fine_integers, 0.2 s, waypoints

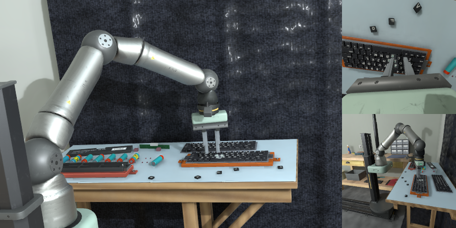R 533 -335 48, 0 0 -100, -24 97 0, 25. Camera -1032 -644 548, 94 26 -23, 24 -96 -10
53253,-33544,4830,3845,-31167,-3,2500

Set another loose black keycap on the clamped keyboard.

50984,-34420,4930,9069,-30065,0,2500
